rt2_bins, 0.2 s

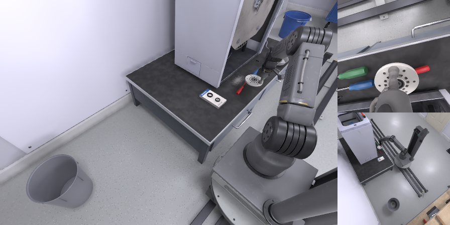R 310 -507 398, 0 1 -100, 0 100 1, 0. Base. Camera 116 459 1101, 47 -43 -77, -69 -72 -2

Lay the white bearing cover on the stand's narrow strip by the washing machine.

0 121 103 111 128 128 128 255 128 128 128
